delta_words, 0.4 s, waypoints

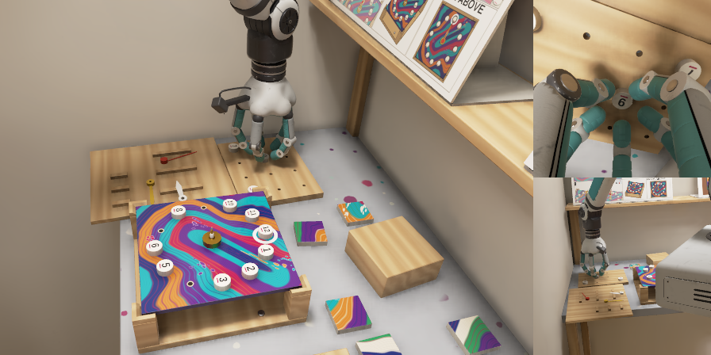R 20 471 733, 0 100 0, 31 0 95, 31, tips 0 -24 146, 23 -7 146, 14 19 146, -14 19 146, -23 -8 146. Base. Camera 510, 3 59 80, 100 -5 0

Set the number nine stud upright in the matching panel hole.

R down 16 near 1 close 5t500502499i495502499m497496498r503496499l504501499 B501500500
